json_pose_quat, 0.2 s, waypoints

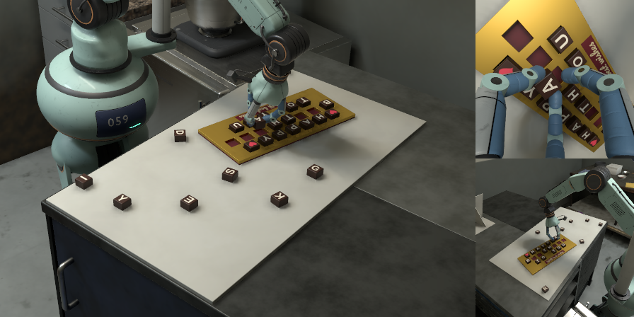R 440 203 999, -38 -2 -92, -41 90 15, 26, tips 0 -22 147, 15 9 145, -20 13 147. Base. Camera 1744 -713 1962, -69 46 -56, 54 84 3
{"arm": {"position": [0.440, 0.203, 0.999], "rotation": [0.194, 0.221, -0.955, -0.033], "gripper": 0.026, "thumb": [0.000, -0.022, 0.147], "index": [0.015, 0.009, 0.145], "middle": [-0.020, 0.013, 0.147]}, "base": [0.000, 0.000, 0.000]}

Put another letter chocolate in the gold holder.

{"arm": {"position": [0.429, 0.185, 0.985], "rotation": [0.220, 0.286, -0.932, -0.042], "gripper": 0.011, "thumb": [0.000, -0.018, 0.146], "index": [0.016, 0.009, 0.144], "middle": [-0.015, 0.006, 0.144]}}
